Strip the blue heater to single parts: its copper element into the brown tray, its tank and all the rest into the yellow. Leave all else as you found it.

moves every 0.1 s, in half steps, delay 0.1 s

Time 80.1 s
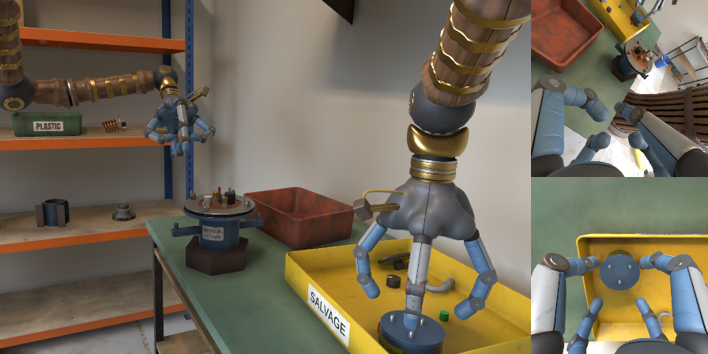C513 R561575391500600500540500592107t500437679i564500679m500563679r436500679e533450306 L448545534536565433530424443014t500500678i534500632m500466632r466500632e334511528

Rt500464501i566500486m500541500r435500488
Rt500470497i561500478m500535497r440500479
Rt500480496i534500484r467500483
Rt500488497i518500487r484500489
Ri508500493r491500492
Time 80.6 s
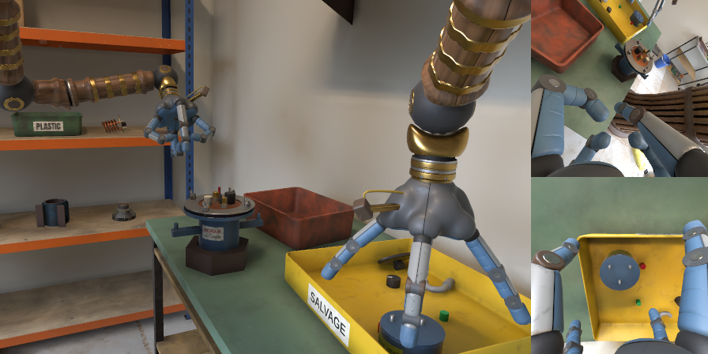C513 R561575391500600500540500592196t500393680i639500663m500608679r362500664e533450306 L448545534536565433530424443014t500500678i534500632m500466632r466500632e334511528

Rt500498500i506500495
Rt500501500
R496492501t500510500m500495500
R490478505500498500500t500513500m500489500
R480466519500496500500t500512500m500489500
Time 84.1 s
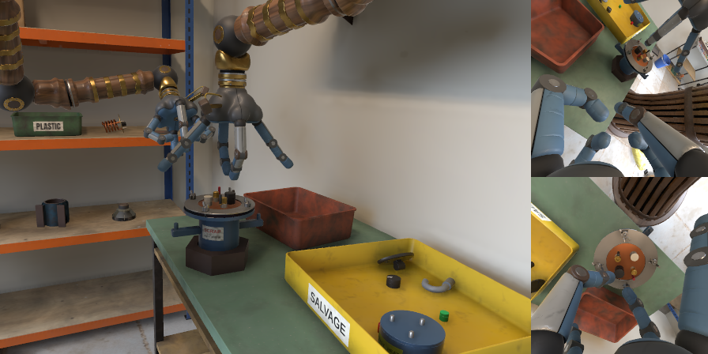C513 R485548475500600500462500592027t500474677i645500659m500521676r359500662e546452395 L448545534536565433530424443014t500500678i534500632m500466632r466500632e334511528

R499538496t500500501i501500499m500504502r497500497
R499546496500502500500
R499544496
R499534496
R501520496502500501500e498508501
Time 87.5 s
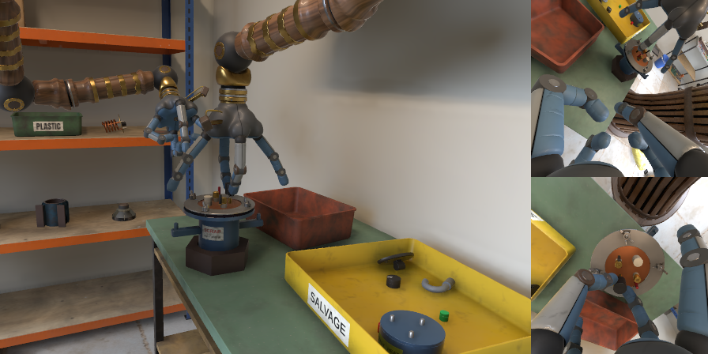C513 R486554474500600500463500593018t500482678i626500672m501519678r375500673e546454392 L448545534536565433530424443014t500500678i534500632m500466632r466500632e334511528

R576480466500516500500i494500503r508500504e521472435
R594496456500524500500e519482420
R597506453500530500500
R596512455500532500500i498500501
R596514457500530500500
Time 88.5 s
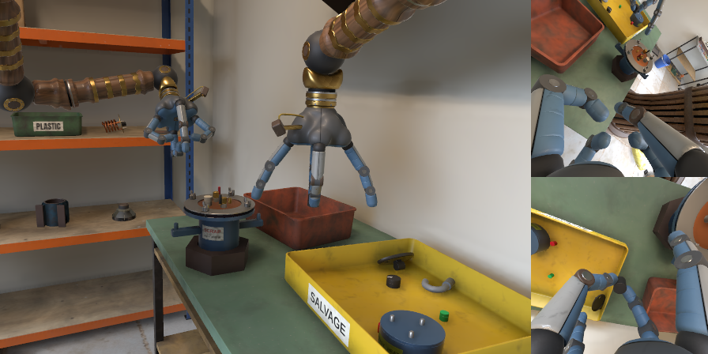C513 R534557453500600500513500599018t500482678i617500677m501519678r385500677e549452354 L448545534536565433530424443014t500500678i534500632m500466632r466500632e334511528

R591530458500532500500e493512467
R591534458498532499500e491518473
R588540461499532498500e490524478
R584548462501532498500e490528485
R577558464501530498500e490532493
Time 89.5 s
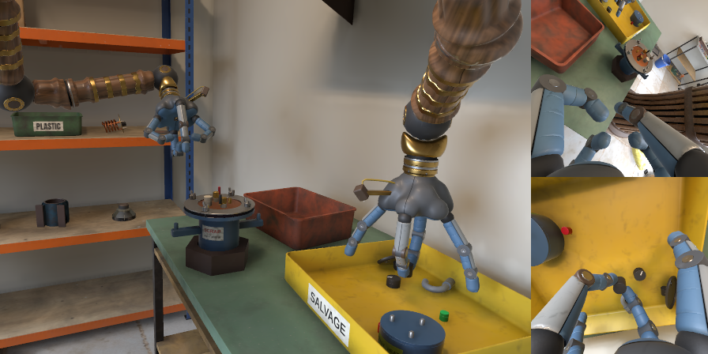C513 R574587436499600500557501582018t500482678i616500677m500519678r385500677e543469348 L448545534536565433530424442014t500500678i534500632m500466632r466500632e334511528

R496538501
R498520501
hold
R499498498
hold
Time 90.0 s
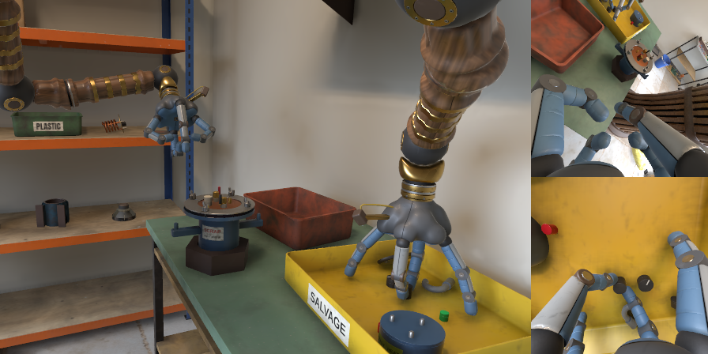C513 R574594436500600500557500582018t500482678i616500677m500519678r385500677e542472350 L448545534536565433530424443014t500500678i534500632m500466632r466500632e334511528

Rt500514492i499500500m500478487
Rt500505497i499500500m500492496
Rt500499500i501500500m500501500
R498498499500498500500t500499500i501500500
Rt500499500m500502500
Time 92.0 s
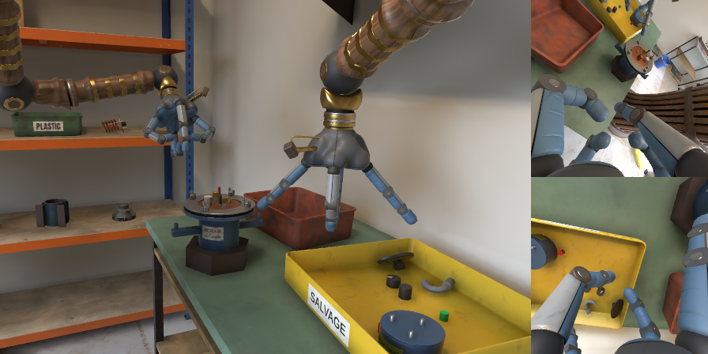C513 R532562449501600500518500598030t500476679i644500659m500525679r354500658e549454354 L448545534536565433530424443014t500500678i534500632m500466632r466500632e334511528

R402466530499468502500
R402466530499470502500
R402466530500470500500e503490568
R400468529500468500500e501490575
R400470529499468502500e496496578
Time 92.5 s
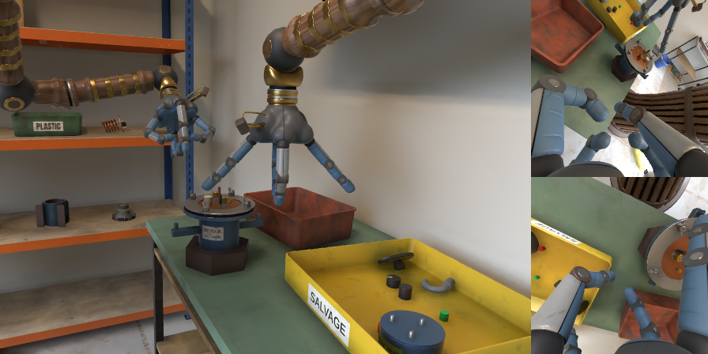C513 R506553458501600500488500599030t500476679i644500659m500525679r354500658e550452371 L448545534536565433530424443014t500500678i534500632m500466632r466500632e334511528

R400472529499470502500e491500581
R400474527499474502500e488498584
R407480525499480502500
R421488523500486500500
R444500515
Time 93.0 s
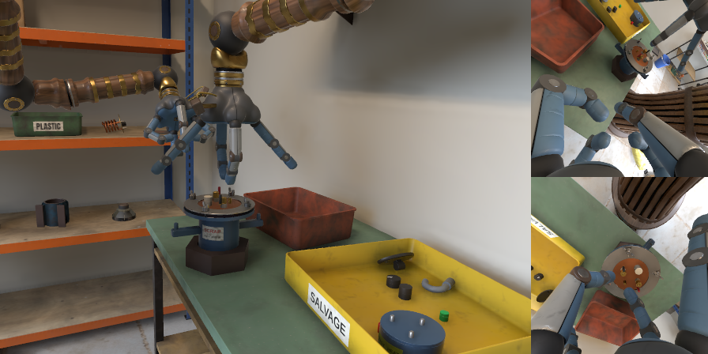C513 R479547466500600500465501594030t500476679i644500659m500525679r354500658e546453393 L448546534536565432530424443014t500500678i534500632m500466632r466500632e334511528

R465510506
R485508502
hold
hold
hold
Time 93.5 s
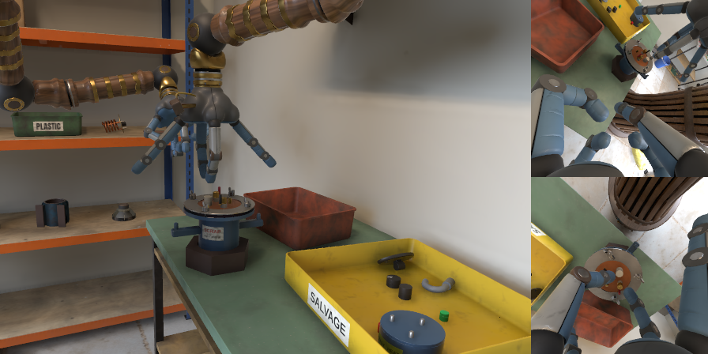C513 R473548469501600500463501593030t500476679i644500659m500525679r354500658e545455397 L448545534536565433530424443014t500500678i534500632m500466632r466500632e334511528

R499516496
R499536496501502502500
R499546498
R501548498e494522498
R499540496
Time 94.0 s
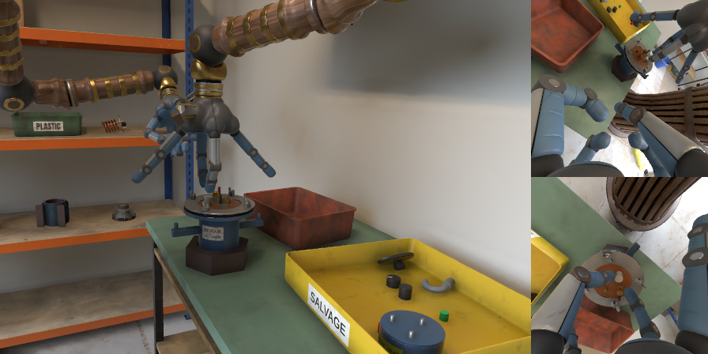C513 R473556468499600500464500593030t500476679i644500659m500525679r354500658e543460396 L448545534536565433530424443014t500500678i534500632m500466632r466500632e334511528

R499528498
R499514498
hold
hold
Rt500502500i502500498m500497500
Rt500505500m500495500
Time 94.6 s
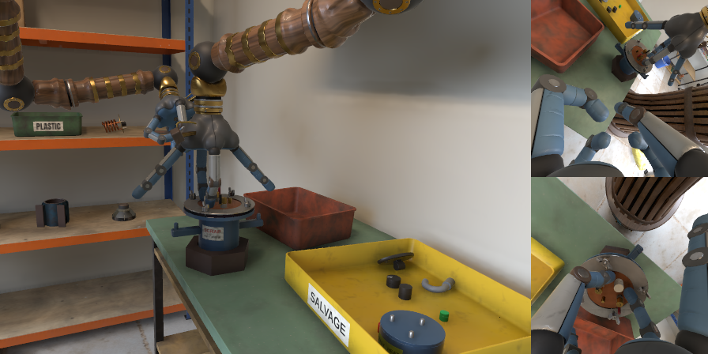C513 R473561468499600500464500593029t500476679i644500659m500524679r354500658e543462396 L448545534536565433530424443014t500500678i534500632m500466632r466500632e334511528

Rm500494500
Rt500505500m500494500
Rt500505500m500494500
Rt500505500m500494499
Rt500505500m500498499
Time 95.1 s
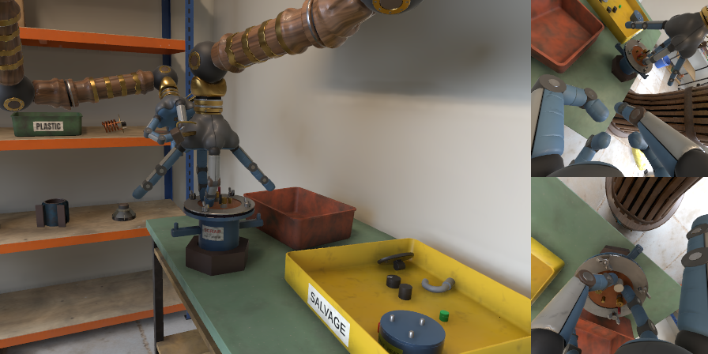C513 R473561468499600500464500593015t500483679i643500660m500517680r354500658e543462396 L448545534536565433530424443014t500500678i534500632m500466632r466500632e334511528

Rt500506496i501500499m500488493r501500501
Rt500513491i498500502m500478486r505500504
Rt500519486i494500505m500469479r509500507
Rt500518488i492500506m499471481r508500507
Ri491500506r508500506
R501492498i494500504r508500506
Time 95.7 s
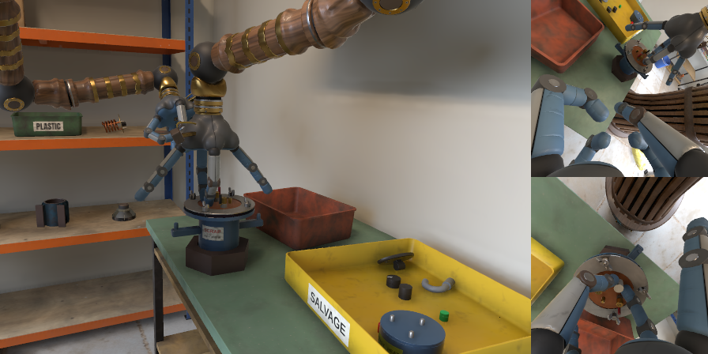C513 R473562468499600500464500593011t500485678i635500667m501515678r362500664e543463396 L448545534536565433530424443014t500500678i534500632m500466632r466500632e334511528

R501478496501502498500i498500501r508500506
R503464497i502500499r508500505
R510458493500502500500
R523464486500506500500i504500498m501472481r502500501
R549474475500512500500r504500502e520474452
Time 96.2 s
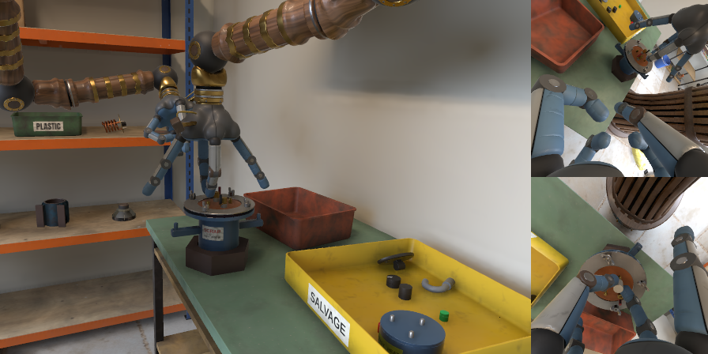C513 R474554468500600500466500594011t500485678i628500672m499515678r374500672e545458393 L448545534536565432530424443014t500500678i534500632m500466632r466500632e334511528

R575486463500522500500r505500503e523476428
R590496455500534500500i499500500e520488410
R593502452500542500500i498500501r504500502e516494403
R594506454500544500500i497500502
R594508456500546500500i495500503
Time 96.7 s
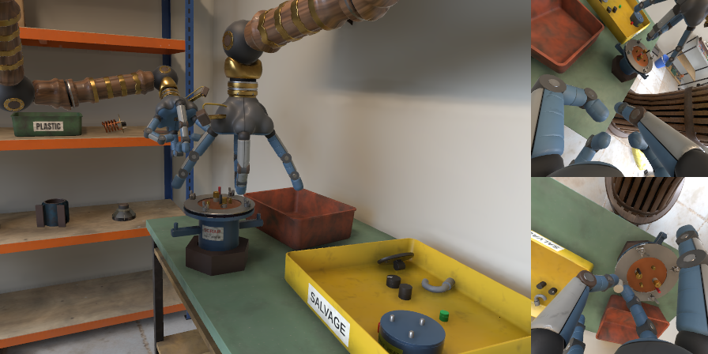C513 R496552458500600501494499600011t500485678i627500672m500515678r379500675e549455369 L448545534536565433530424443014t500500678i534500632m500466632r466500632e334511528

R594510456498548499500i496500502r502500500
R594510454498546499500i498500501r502500501e496502422
R592510454501546498500i499500500r503500501e492502427
R592512454501546498500i498500501r503500501e491502431
R592514454501546498500e489504438
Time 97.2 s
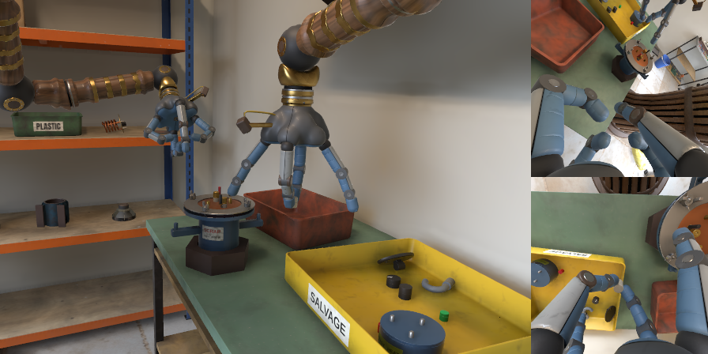C513 R522555446500600500538500593011t500485678i623500674m500515678r382500676e548456347 L448545534536565433530424443014t500500678i534500632m500466632r466500632e334511528

R594516456501546498500i497500501e486508446
R591520458500546500500e484516454
R589526457500546500500e484518460
R589532457501548498500i496500501e484522468
R587538458501548498500e484526477
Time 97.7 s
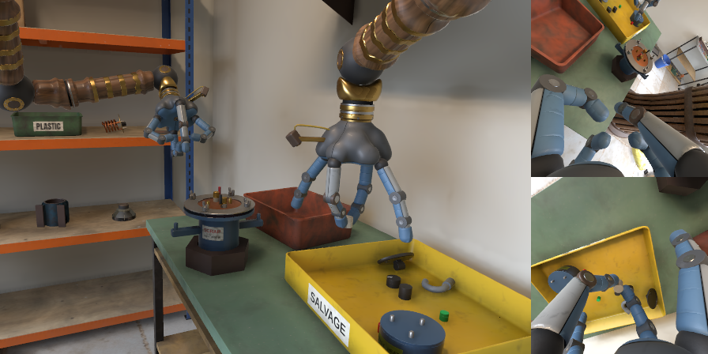C513 R548561434499600500574500567011t500485678i619500676m500515678r385500677e543460334 L448545534536565433530424443014t500500678i534500632m500466632r466500632e334511528

R579548463501546498500e485532487
R573560465501542498500e485540496
R556576472501534498500e484546506
R541584481501524498500e485548516
R522578490499512498500e486546521
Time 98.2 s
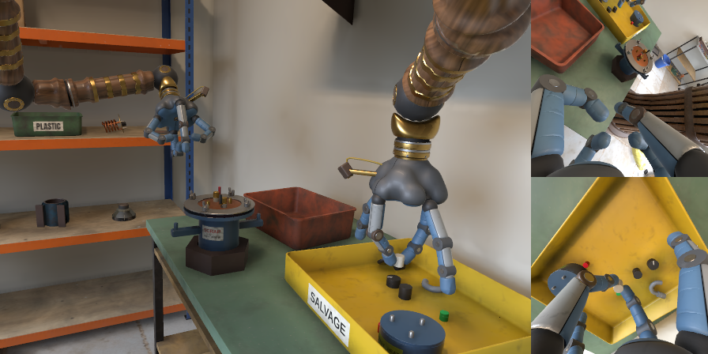C513 R567578425499600500594501534011t500485678i615500677m500515678r385500677e539470332 L448545534536565433530424442014t500500678i534500632m500466632r466500632e334511528

R507568496e489540524
R498554499501500496500e493528519
R498538499
R498518499
R498504499
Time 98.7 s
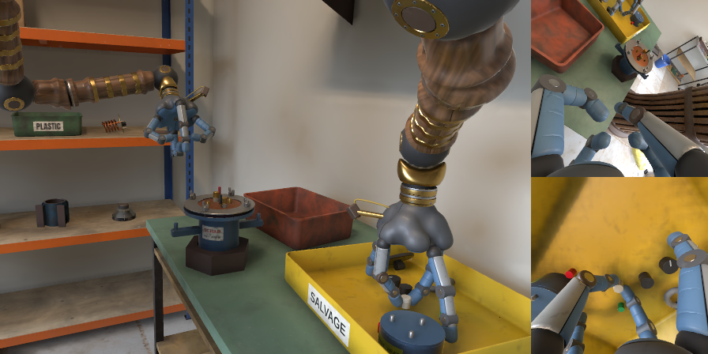C513 R570594424500600500595500531011t500485678i615500677m500515678r385500677e536477336 L448545534536565433530424443014t500500678i534500632m500466632r466500632e334511528

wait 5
R498498499
hold
hold
Rt500509495m501485492
Rt500501500m500499500
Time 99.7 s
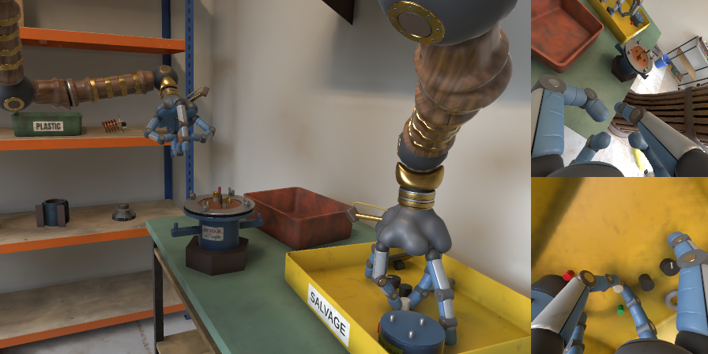C513 R569594424501600500595499531012t500485678i615500677m500516678r385500677e536478336 L448545534536565433530424443014t500500678i534500632m500466632r466500632e334511528

Rt500499500m500501500
Rt500499499m500501499
R498498499500498500500t500498499m500501499
R498494499t500497499i502500499m500503499r498500499
R500474500500500500500t500497500m500504500
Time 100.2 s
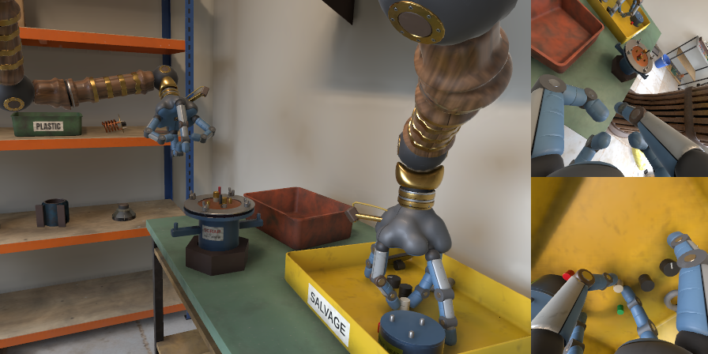C513 R569594424500600500595499532018t500481678i616500677m500518678r384500677e537477336 L448545534536565433530424443014t500500678i534500632m500466632r466500632e334511528

R498450499500504500500i507500497m500503500r493500497
R489426503500506500500t500499501i514500493r485500492e512466487
R472414511499508502500t500499501i517500490r483500490e514462487
R450414523499516502500i516500490r484500490e510472493
R430424532499524502500i514500490r486500490e506488502
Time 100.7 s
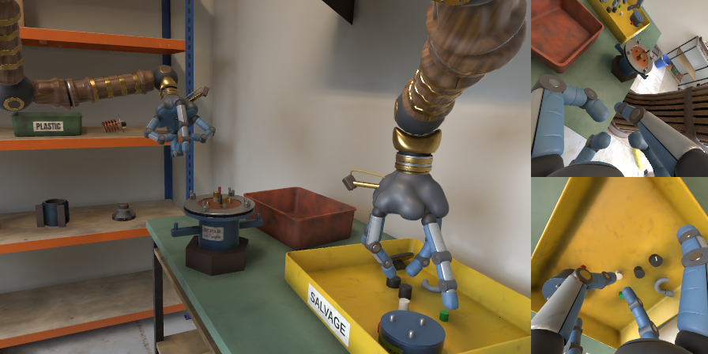C513 R564575427500600500597499524023t500479679i633500667m500521679r367500667e539470331 L448545534536565433530424443014t500500678i534500632m500466632r466500632e334511528

R418438539500526500500i510500493r489500492e505496512
R409450542499528502500i508500494r492500493e504506522
R404458543499528502500i505500496e504514530
R402464545499528502500i503500497e502522536
R402468545499528502500r498500499e500528544
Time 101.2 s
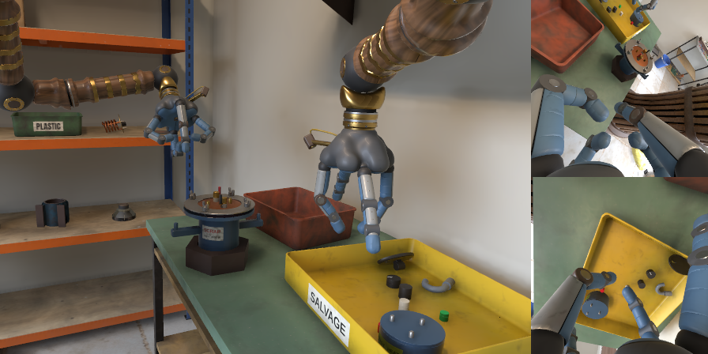C513 R540561439501600500600499498023t500479679i645500658m500521679r355500658e539471336 L448545534536565433530424443014t500500678i534500632m500466632r466500632e334511528

R402472545499528502500e498532549
R400476544499526502500e497534555
R399478546500526500500e495536561
R401478546500528500500e491538566
R400478544499528502500e488540571
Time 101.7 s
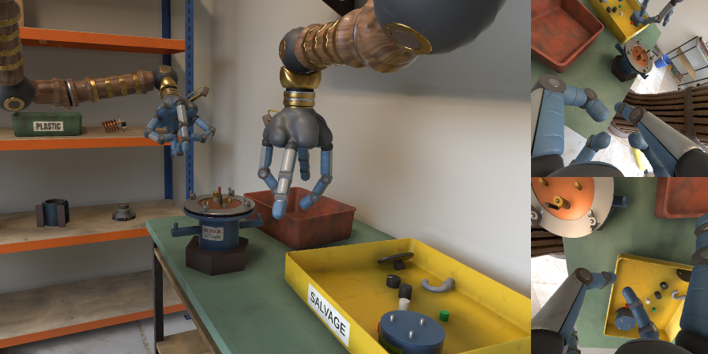C513 R513554452500600500596500471023t500479679i646500657m500521679r354500657e538481350 L448545534536565433530424443014t500500678i534500632m500466632r466500632e334511528

R400478544499526502500e485538575
R402478543500526500500e482538578
R407480540500520500500e480532577
R415482536500514500500e481526574
R438486528
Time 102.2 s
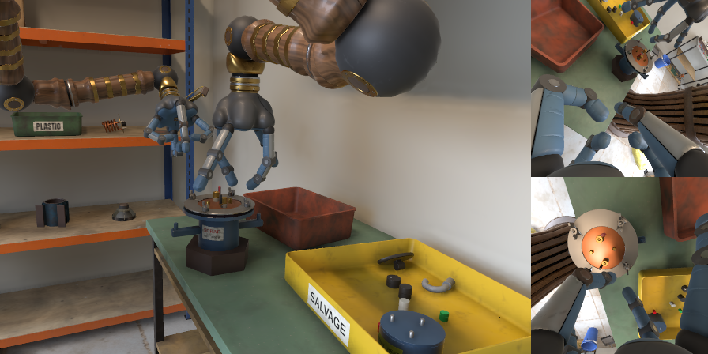C513 R487549464500600500587500451023t500479679i646500657m500521679r354500658e533490371 L448545534536565433530424443014t500500678i534500632m500466632r466500632e334511528

R460490517
R479494507
R494498498502500501500
hold
hold
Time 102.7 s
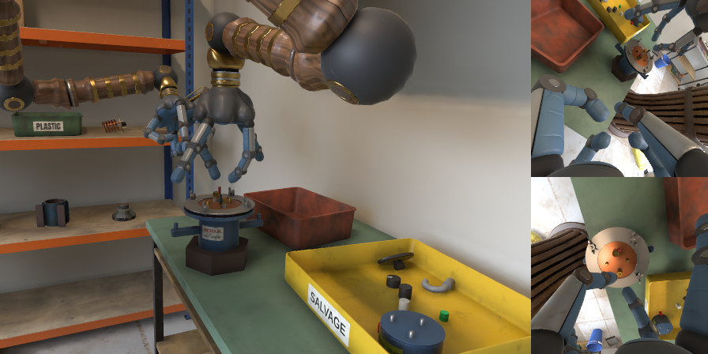C513 R482548466500600500587500451023t500479679i646500657m500521679r354500657e532492376 L448545534536565433530424443014t500500678i534500632m500466632r466500632e334511528

hold
hold
R499516498500502500500
R501532498500504500500
R501542496500504500500e492512491
R501546496500504500500e494510492
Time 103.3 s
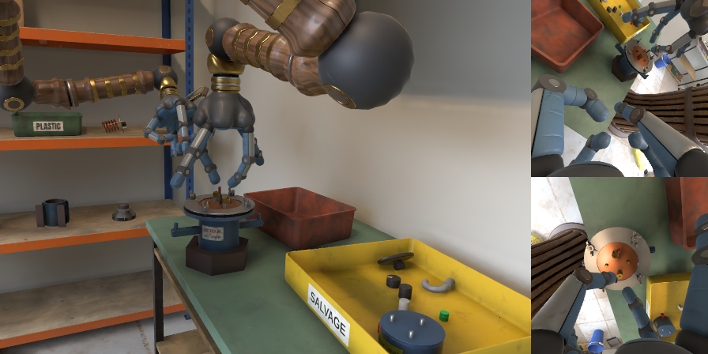C513 R482552467500600500586500449023t500479679i646500657m500521679r354500658e530494375 L448545534536565433530424443014t500500678i534500632m500466632r466500632e334511528

R499538498
R499526498
R499512496
hold
hold
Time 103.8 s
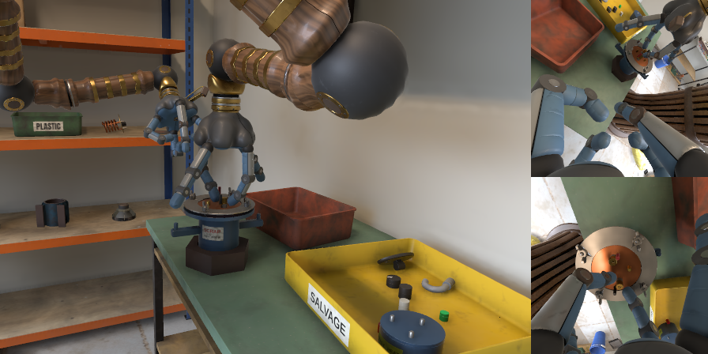C513 R482560466500600499585500448023t500479679i646500657m500521679r354500658e529496373 L448545534536565433530424443014t500500678i534500632m500466632r466500632e334511528

R501498498
hold
hold
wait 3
Re493510496
Re474534490
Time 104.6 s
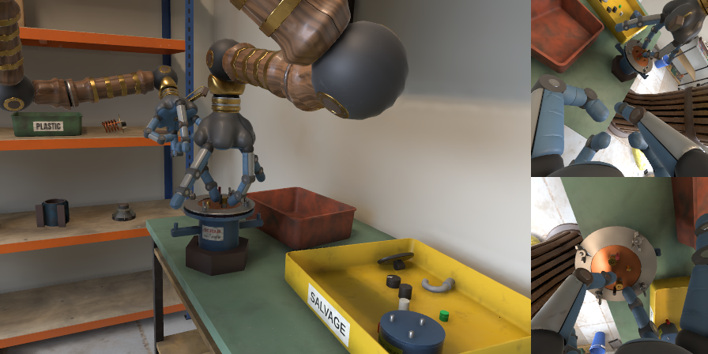C513 R482560466500600500585500448023t500479679i646500657m500521679r354500658e528497373 L448545534536565433530424443014t500500678i534500632m500466632r466500632e334511528

Re460548486
Re456550487
Re455548491
Re452548492
Re452546494
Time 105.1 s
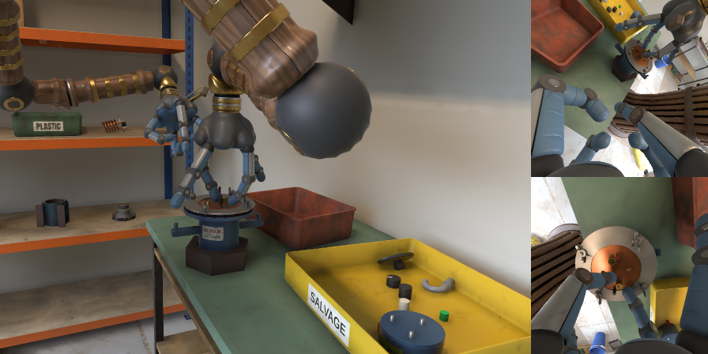C513 R482560466499600500585501448023t500479679i646500657m500521679r354500658e516510370 L448545534536565433530424443014t500500678i534500632m500466632r466500632e334511528

Re451542496
Re449540498
Re448538500
Re449536502
Re449534504
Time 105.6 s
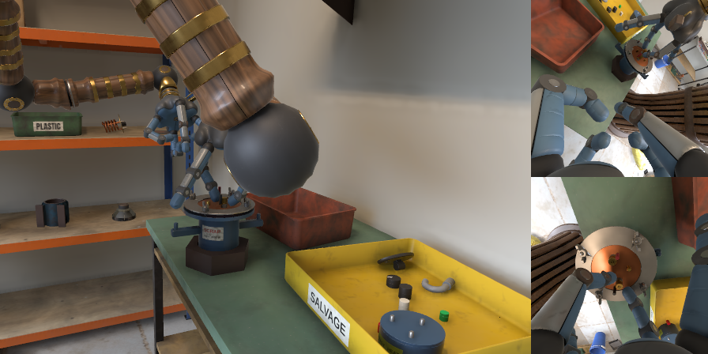C513 R482560466499600500585501448023t500479679i646500657m500521679r354500658e502521369 L448545534536565433530424443014t500500678i534500632m500466632r466500632e334511528

Re453530503
Re463520504
R501500496
hold
hold
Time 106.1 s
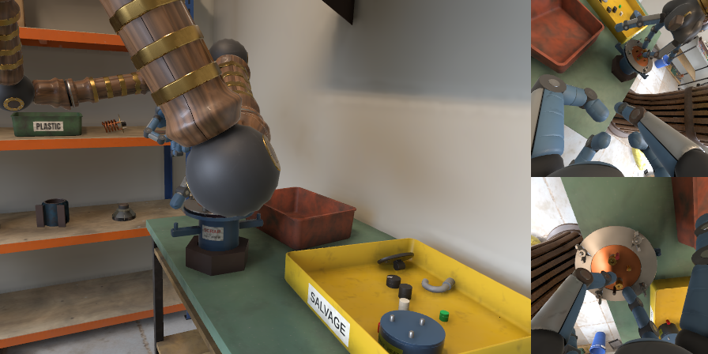C513 R482560466499600500585500448023t500479679i646500657m500521679r354500658e494525369 L448545534536565433530424443014t500500678i534500632m500466632r466500632e334511528

hold
R499498498502498501500t500504500m500496500e510496501
Re521490498
R501498496501498498500t500505500m500496500e525486499
R501498496501498498500t500505500m500495500e525484501
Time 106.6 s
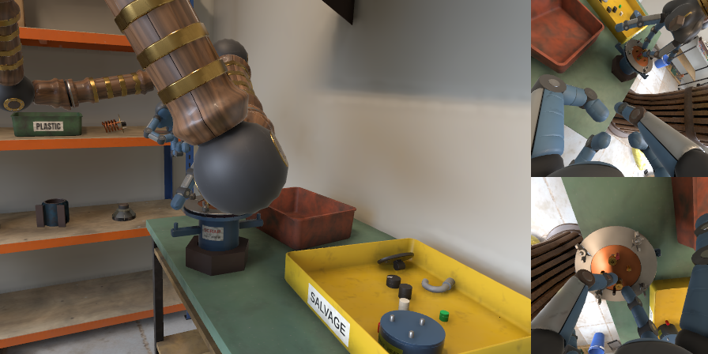C513 R483560466500600500586500449016t500483679i646500657m500518679r354500658e497524368 L448545534536565433530424443014t500500678i534500632m500466632r466500632e334511528

R499498498500498500500t500505500m500495500e525484501
R499500498499494502500t500499500m500495500e529482500
R501500496500484500500t500501499m500499499e548470501
R501498496502470501500t500505497i499500502m500494496r501500501e562458501
R501498496501458502500t500510495i496500504m500489493r505500504e558456502
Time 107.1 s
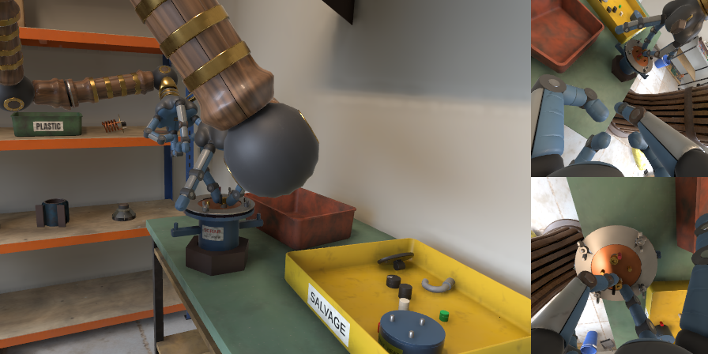C513 R482560466501600500592500461011t500484679i646500657m500514679r354500658e508516369 L448546534536565433530424443014t500500678i534500632m500466632r466500632e334511528

R499498496499446502500t500512494i492500506m500486492r508500507
R499498498500428500500i492500506r508500506e554452509
R499498498500410500500i492500506m501487493r508500506
R501498496499402502500i492500506r508500506e565434514
R501498496501402502500i492500505r508500505
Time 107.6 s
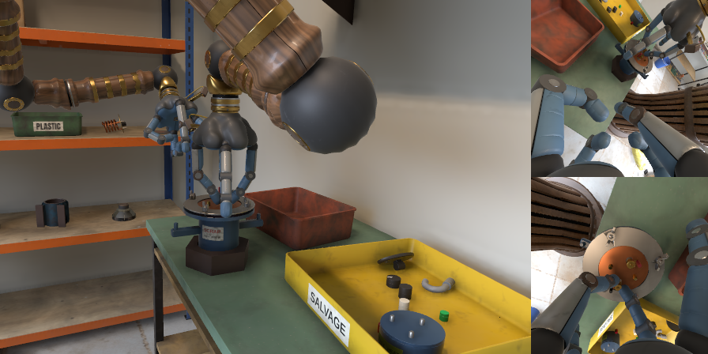C513 R482560466500600500595500531008t500486679i635500666m499513678r365500666e524502371 L448545534536565433530424443014t500500678i534500632m500466632r466500632e334511528

R501498496502402501500i492500505r508500505e555430518
R501498498500402500500i492500505r508500505
R501498498499400502500i492500505r508500505
R501498498499400502500i491500505r509500505e541432524
R501498498500402500500i491500504r506500503
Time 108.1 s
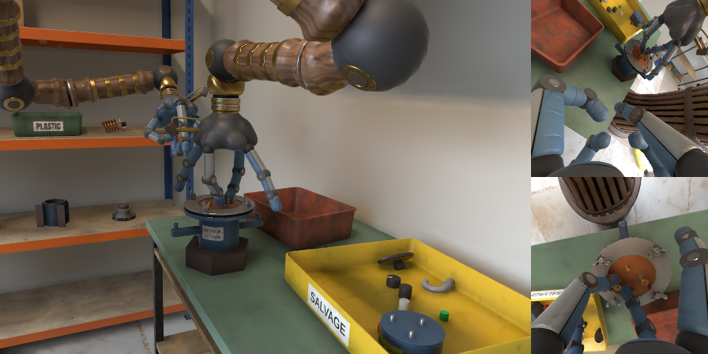C513 R482560466500600500531500595007t500486679i623500674m500513678r377500674e537483377 L448545534536565433530424443014t500500678i534500632m500466632r466500632e334511528

R501498498500402500500
R501498498501402502500i496500502m500488493r503500501e528434527
R501496498501402502500
R501498498500400500500r503500501
R499498498500400500500e517436534
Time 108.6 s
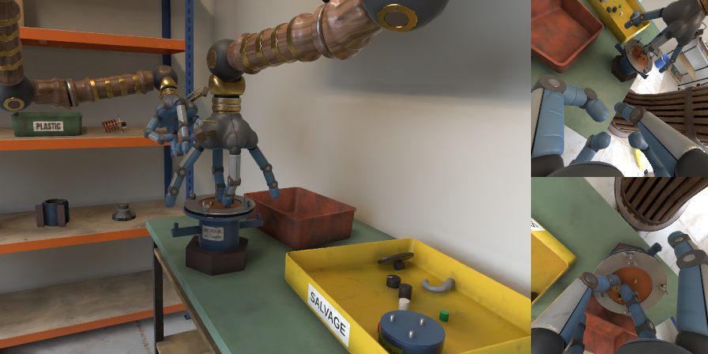C513 R483560466500600500442500581005t500487678i616500677m500512677r383500677e544466385 L448545534536565433530424443014t500500678i534500632m500466632r466500632e334511528

R498496499500402500500
R500496500500404500500m499493496
R500498500501404502500m499495497e508444529
R499500498501402502500
R499498498500402500500t500499503i530500481m500504505r470500481
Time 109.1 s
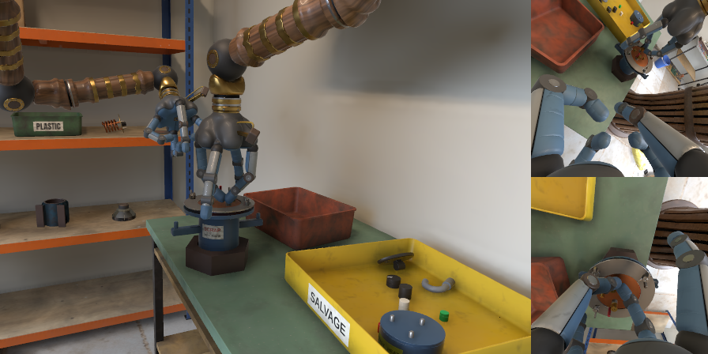C513 R483560466500600500400500502000t500491676i616500677m500506674r384500677e547450394 L448545534536565433530424443014t500500678i534500632m500466632r466500632e334511528

R498498499500402500500e501446534
R499498502502422501500t500501502m500502504
R498500501502462501500t500503501m500497501
Rt500502499i502500498m500495498
R498500499500500500500t500506496i497500502m500489493r503500502
